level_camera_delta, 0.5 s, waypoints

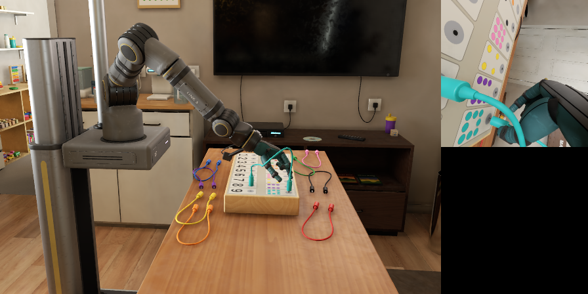R 173 370 1056, 41 70 -59, 82 0 57, 15, tips 13 20 105, 13 59 106, 5 36 63. Base. Camera 465, 0 26 97, 100 0 0

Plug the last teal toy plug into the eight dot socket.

R485466522500500500501t500500500i500500500m500500499 B500500500
